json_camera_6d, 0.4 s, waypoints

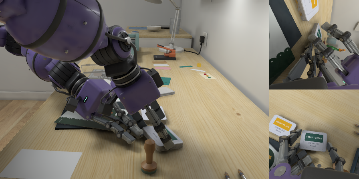R 60 101 623, 44 76 48, 30 38 -88, 96. L -3 104 619, 75 59 -29, 54 -80 -25, 4. Camera 337, 1 -94 -34
{"right": {"position": [0.060, 0.101, 0.623], "rotation": [0.846, -0.530, 0.062, 0.302, 0.379, -0.875], "gripper": 0.096}, "left": {"position": [-0.003, 0.104, 0.619], "rotation": [0.378, -0.033, 0.925, 0.540, -0.804, -0.249], "gripper": 0.004}}

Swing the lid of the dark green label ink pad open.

{"right": {"position": [0.064, 0.097, 0.622], "rotation": [0.907, -0.401, 0.129, 0.288, 0.366, -0.885], "gripper": 0.087}, "left": {"position": [0.005, 0.103, 0.622], "rotation": [0.375, -0.043, 0.926, 0.548, -0.795, -0.259], "gripper": 0.007}}
